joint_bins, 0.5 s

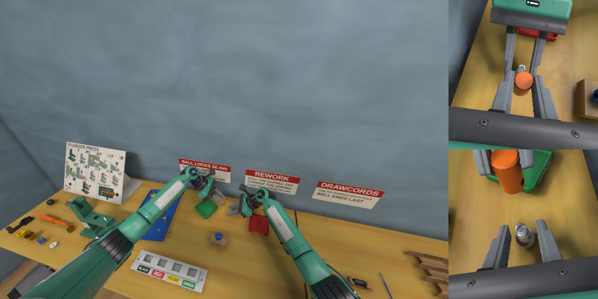R joints 34 4 -30 65 -117 71 -67, 663 41 34, 5 74 -67, 100 -7 0, 33. L joints 42 21 -38 70 -96 80 -72, 666 87 104, -7 -74 -67, -100 9 0, 23. Torso joints 731. Camera 145 12 743, 83 10 -54, 12 -99 0

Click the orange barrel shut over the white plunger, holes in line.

128 127 127 120 130 123 121 77 128 122 124 124 125 123 128 0 128
